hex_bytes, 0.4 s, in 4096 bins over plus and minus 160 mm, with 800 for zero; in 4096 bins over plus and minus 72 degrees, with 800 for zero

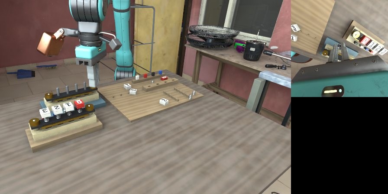R -150 279 614, 0 100 0, -22 0 -98, 11. Camera 402, 2 47 88, 100 -5 0

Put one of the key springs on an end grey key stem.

37D7EF76D80480843DEAA
